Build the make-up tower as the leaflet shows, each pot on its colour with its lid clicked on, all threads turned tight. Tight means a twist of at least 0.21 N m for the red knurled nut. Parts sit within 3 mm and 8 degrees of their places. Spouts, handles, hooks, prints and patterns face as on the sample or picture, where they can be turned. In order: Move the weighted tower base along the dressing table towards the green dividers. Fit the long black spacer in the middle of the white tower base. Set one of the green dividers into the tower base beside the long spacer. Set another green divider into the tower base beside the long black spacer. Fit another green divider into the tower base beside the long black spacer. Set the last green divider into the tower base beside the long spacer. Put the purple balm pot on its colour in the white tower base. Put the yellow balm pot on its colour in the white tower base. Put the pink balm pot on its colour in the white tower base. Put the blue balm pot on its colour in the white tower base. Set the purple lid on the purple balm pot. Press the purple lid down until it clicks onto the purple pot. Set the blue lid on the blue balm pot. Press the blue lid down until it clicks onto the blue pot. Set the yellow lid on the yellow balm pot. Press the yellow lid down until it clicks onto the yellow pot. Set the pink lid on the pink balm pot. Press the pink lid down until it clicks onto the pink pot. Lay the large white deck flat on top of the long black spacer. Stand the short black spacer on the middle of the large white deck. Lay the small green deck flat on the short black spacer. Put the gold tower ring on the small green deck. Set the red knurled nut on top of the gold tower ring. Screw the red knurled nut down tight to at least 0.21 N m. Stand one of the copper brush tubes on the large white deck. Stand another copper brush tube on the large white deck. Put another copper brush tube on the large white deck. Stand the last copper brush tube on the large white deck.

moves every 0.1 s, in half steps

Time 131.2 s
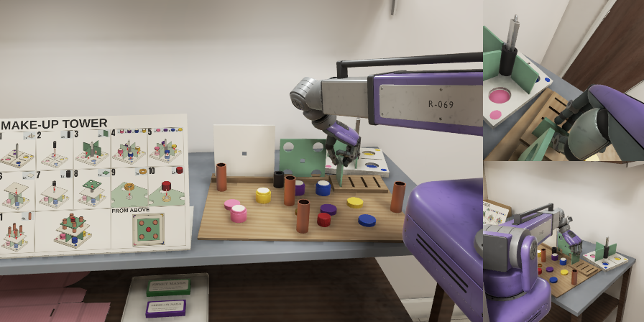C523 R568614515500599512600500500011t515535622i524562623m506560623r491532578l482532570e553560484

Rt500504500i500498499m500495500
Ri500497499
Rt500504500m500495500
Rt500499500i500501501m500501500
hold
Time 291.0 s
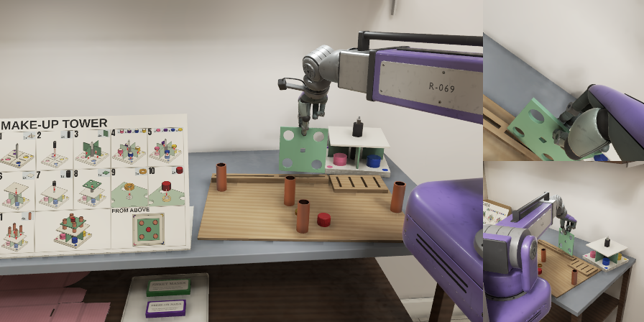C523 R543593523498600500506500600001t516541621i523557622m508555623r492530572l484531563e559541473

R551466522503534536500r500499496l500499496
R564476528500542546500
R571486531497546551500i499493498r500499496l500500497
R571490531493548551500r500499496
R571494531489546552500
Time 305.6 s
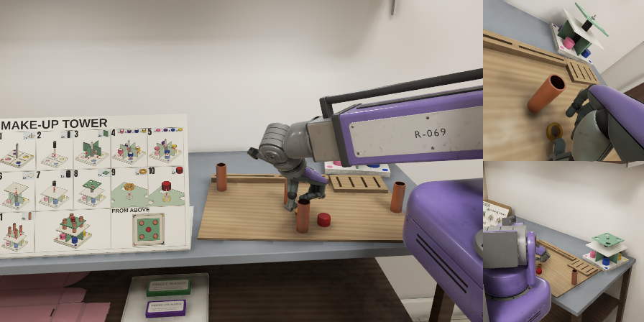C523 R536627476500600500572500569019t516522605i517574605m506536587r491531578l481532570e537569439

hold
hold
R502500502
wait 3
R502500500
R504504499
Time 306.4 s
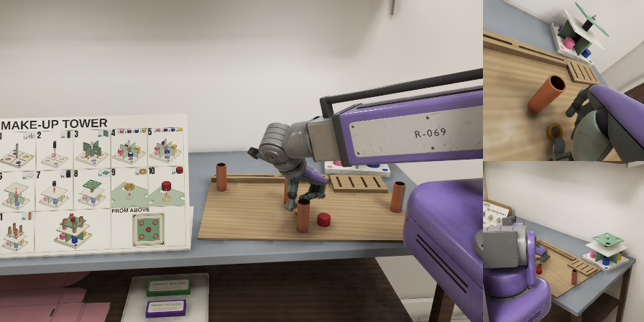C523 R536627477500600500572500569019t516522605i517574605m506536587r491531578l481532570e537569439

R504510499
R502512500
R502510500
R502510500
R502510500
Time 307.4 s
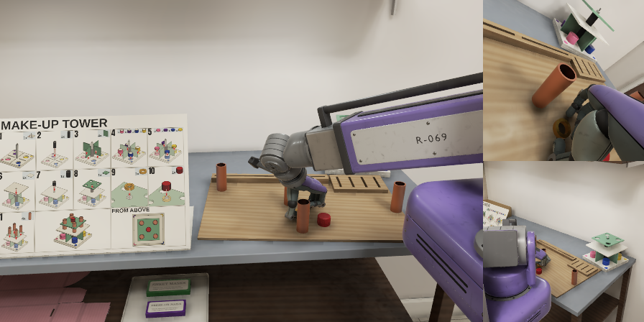C523 R537633476500600500572500569019t516522605i517574605m506536587r491531578l481532570e537574440

hold
R502498500
hold
Ri500501501
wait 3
R500500500t501502499i500498500
Rt501505499i500495500
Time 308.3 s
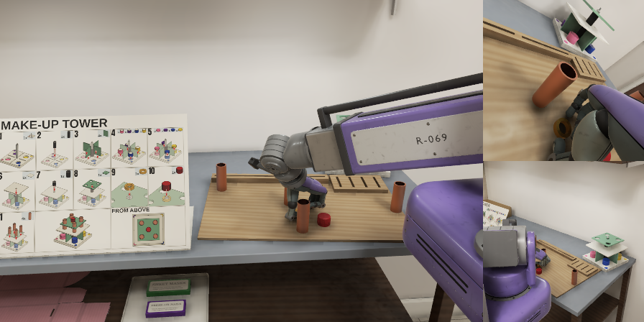C523 R537633476500600500572500569018t517522605i517574605m506537587r491531578l481532570e537574440

hold
Rt501504500i501495500
Ri500495500
Ri501496500
Rt500502500i501496500
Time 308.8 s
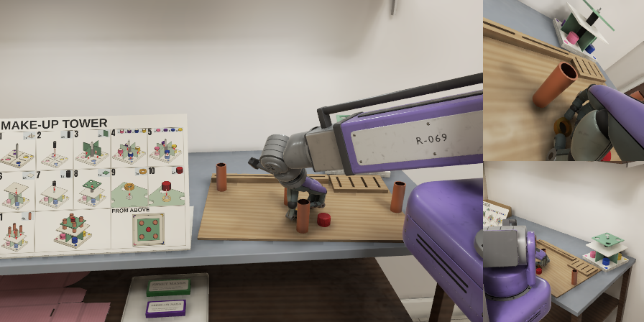C523 R536633477500600500572500569010t518527604i518567605m506536587r491531578l481532570e537574440

Rt499499500i500499500
Rt499502499i500497499m500499498r500499497l501500499
Rt500504498i500495498m500498496r501499496l502499496
Rm500498496
Rt501506498i501494498m500498496r500499496l502500496
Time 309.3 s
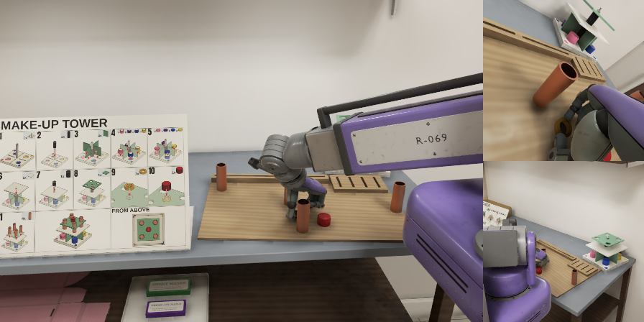C523 R536634477500600500572500569008t517528604i518566605m506535583r492530575l483531567e537574440

Rm500498496r500499496l502500496
R502500500i501494498m500499496r500499496
Rm500499496r500499496l501499496
Rm500499496r500499496l500499496
Rm500499496r500499496
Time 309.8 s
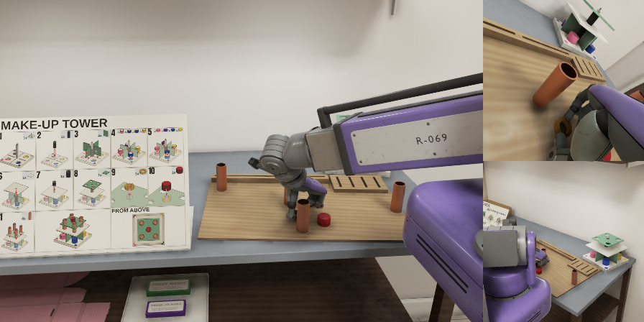C523 R536634476500600500572500569006t518528604i518566605m506533577r492529570l483530560e537574440

Rm500499496r500499496l500500497
Rm500499496r500499496
Rm500499496r500500496l500501498
hold
Rm500500497
R502490500m500501498r500501497
R502476500
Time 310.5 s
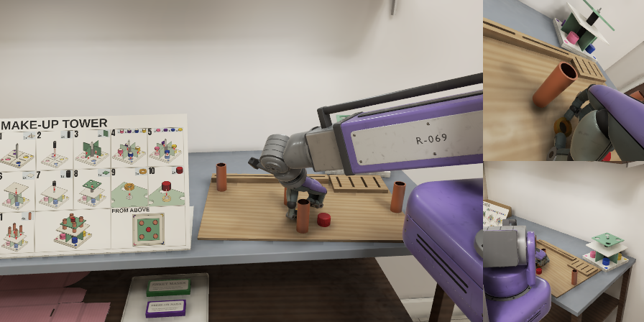C523 R536633476500600500572500569006t518528604i518566605m507532571r492528565l483531557e537574440

R502452502
R504428503
R512404513
R519386526
R530382544498500502500
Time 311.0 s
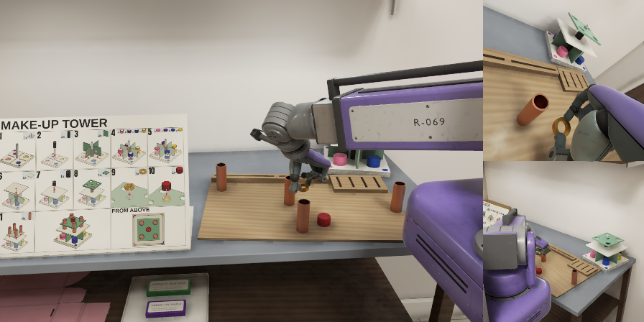C523 R538617478500600500572500569006t518528604i518565605m507532570r492529564l483531556e539558441

R542388561
R555410580498500502500
R565428594497500504500
R572448606497500504500
R575464609499500504500
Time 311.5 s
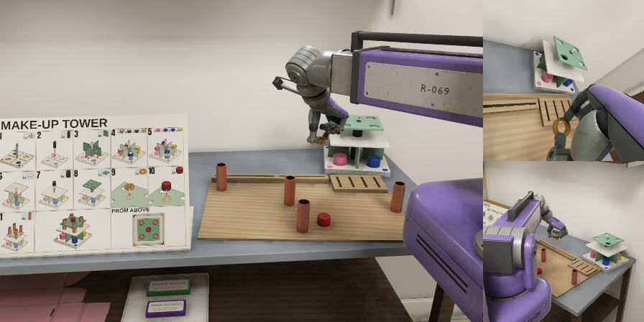C523 R552592499496600496572505569006t518528604i518565605m507532570r492529564l483531556e551540459

R577478611499500504500
R579490613496500503500
R580496615496500503500
R577500613499500504500
R579502613499500504500
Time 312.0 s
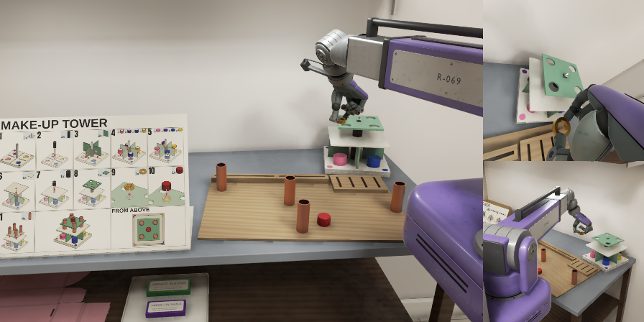C523 R571589528493599492572511569006t518528604i518565605m507532570r492529564l483531556e567536487

R579504613499500504500
R577508611499500504500
R572510606499500504500
R557514581498500502500
R537516552
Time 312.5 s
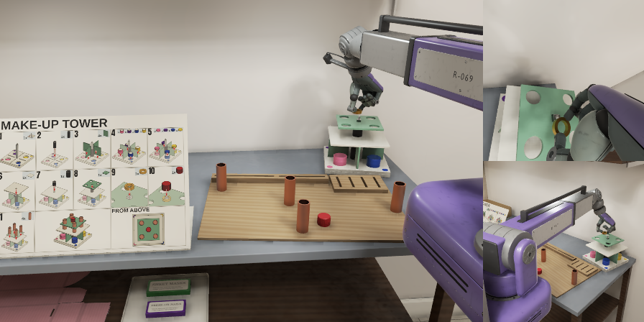C523 R588591554489599489571516568006t518528604i518565605m507532570r492529564l483531556e582537513

R517514524
hold
R504500499
hold
hold
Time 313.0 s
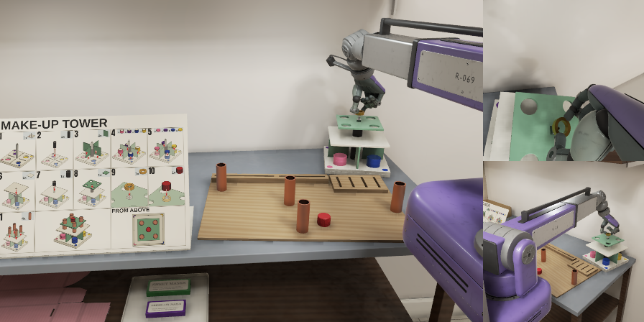C523 R590594557489599489571515568006t518528604i518565605m507532570r492529564l483531556e584539516

hold
hold
hold
R500498498
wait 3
R502498498498500502500
R504498497499500504500
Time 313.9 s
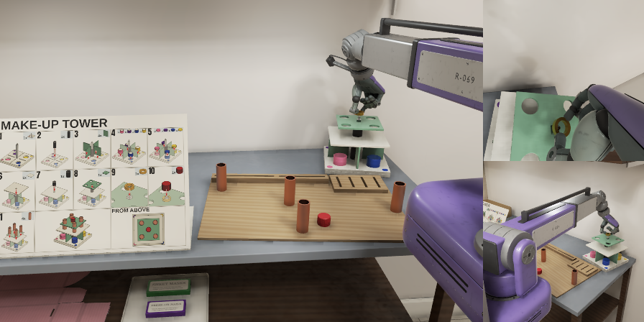C523 R590594557488599489571516568006t518528604i518565605m507532570r492529564l483531556e584539516

R504500497499500504500
R504504497498500502500
R502508498
R502510498
R502510498
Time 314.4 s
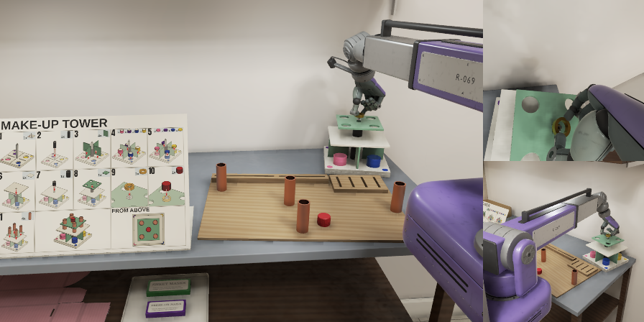C523 R590596557487598488571518568006t518528604i518565605m507532570r492529564l483531556e585540516

R502510498
R502510498
R502510498
R502510498
R502510498
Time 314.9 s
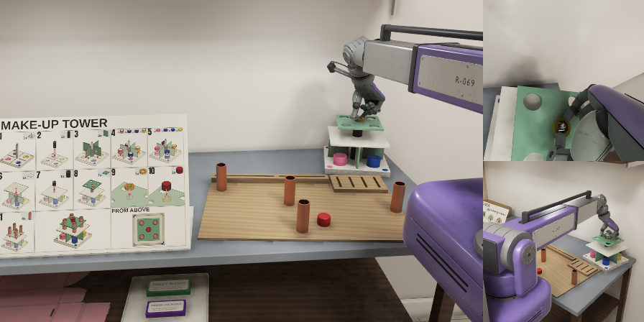C523 R590599557487598488571518568006t518528604i518565605m507532570r492529564l483531556e585543516

R500508498
hold
hold
R502498500
hold
hold
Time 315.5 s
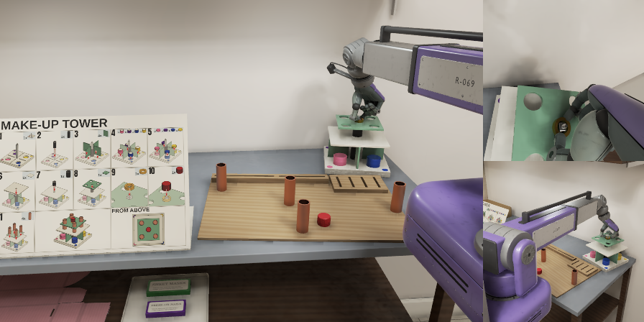C523 R590599557487598488571518568006t518528605i518565604m507532570r492529564l483531556e585544516

hold
hold
hold
R502498498t500504498i500497499r500500499
Rt500501500i500499500r500500499
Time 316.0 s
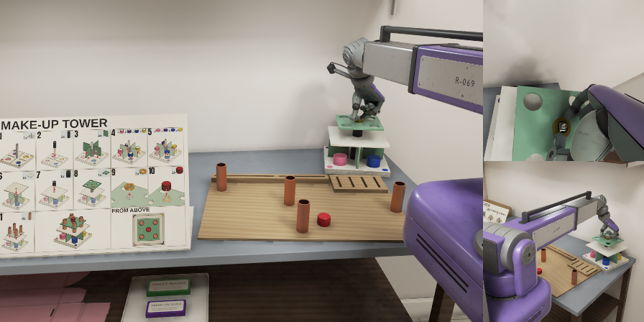C523 R590599557487598488571518568006t518528605i518565604m507532570r492529564l483531556e585544516

R502496498t500499500i500501500r499500500
Rr499500500
Rt500498500i500501500r500500499
Rt500498500i500501500r500500499
Rt499496500i499504500
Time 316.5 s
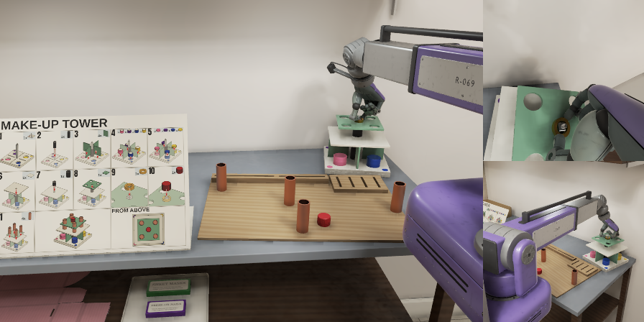C523 R590599557487598488571518568009t518526605i518567605m507532570r492529564l483531557e585543516

hold
hold
R502488498t500499500i500502500
R502474498
R502460498m500501506r500500503l500499504
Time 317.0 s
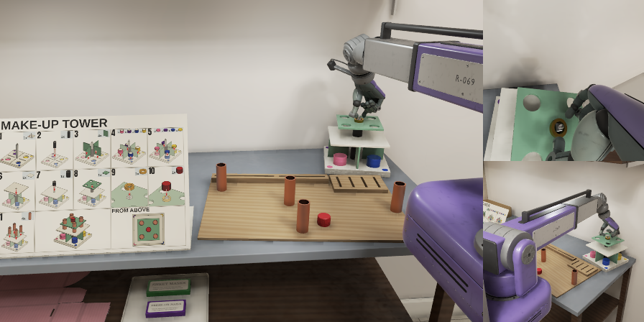C523 R590596557487598488571518568014t518523605i517571605m507532570r492529564l483531557e585542516

R502452498m500501511r500501507l500500508
R502456498m500502511r500501505l500500506
R502464500m500503510r500500503l500501508
R502478500i500501501m500503507r499501507l500501505
Rm500501503r499502507
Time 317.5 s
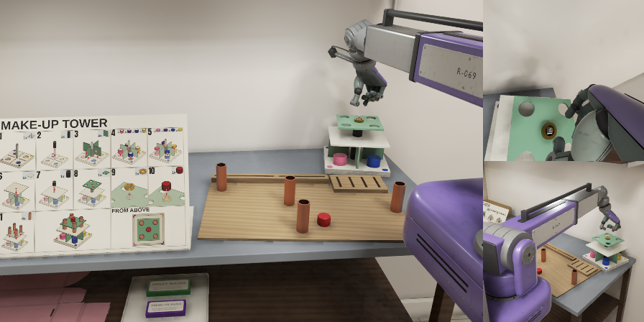C523 R590588557487598488571518568016t518523605i517572605m507536585r492530574l482531566e585534516

Rm500501503r499502505
Rr500501502l500501504
Rr500500501
Ri499501501m500501501l500501502
Rt500496506i500508509m499505509l500500501
Rt502485514i501520514m498519527l500500501
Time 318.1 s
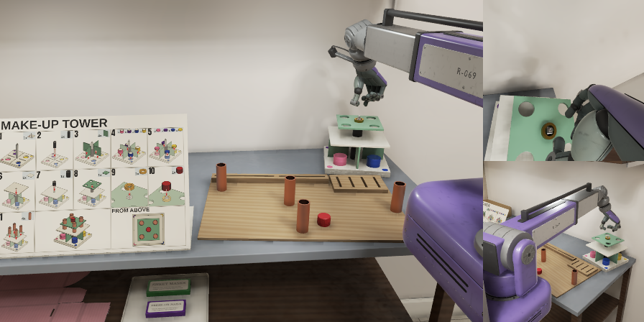C523 R590588557487598488571518568018t518522606i517574608m506537588r491531578l482532570e585534516

Rt499474516i503527512m499547535
Rt498472511i504521505m500557527
Ri505510501
Rt498490501i505505499m501527501
Ri503503499m501514499
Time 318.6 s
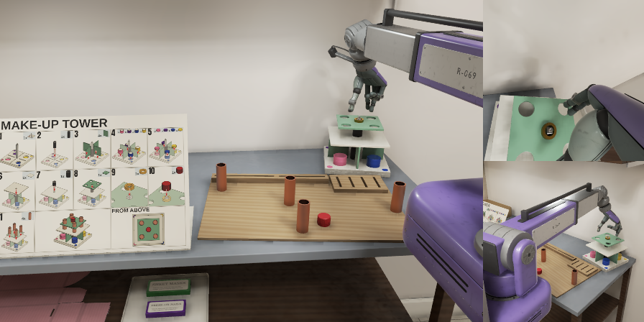C523 R590588557487598488571518568093t516492622i522601620m506597623r491531578l482532570e585534516

hold
R499498496t499502500i500498501m501498500
R494496485500502500500t500506500i500494502m500491500
R488494469500506498500t500509500i500491503m500488500
R476494443502512498500t500511500i500490503m500488500
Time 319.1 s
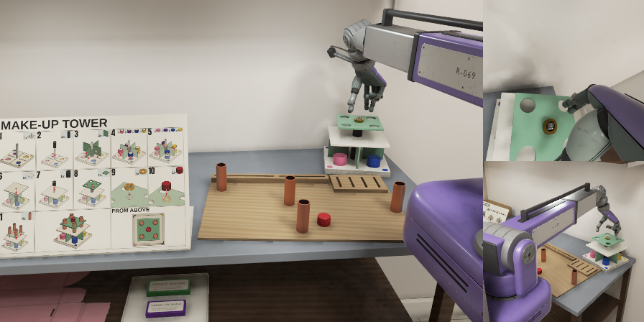C523 R589587554487598488572517567087t515496622i524598621m506596623r491531578l482532570e583533514

R465494416501516496500t500511500i500490502m500489500
R454494395501520494500t500511500i500489501m500489500
R451496385501522492500t500510500i500489501m500489500
R448498382501524494500t500509500i500489500m500493500
R448498382501524494500t500507500i500495500m500495500
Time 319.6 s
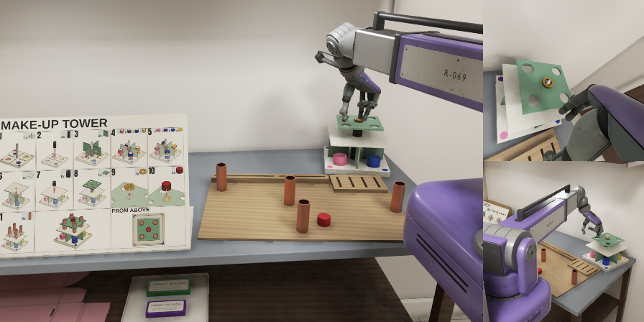C523 R578587529491599492584512553055t515511622i524582623m506580623r491531578l482532570e570534491

R448498382501524494500t500506500i500497500m500496500
R448498382501524494500t500506500i500497500
R446502382501524494500t500499500i500496500m500497500r500500499l501500500
R446508384499522494500t500497500i500499500m500499500
R448516382499524496500t499499500i500499500
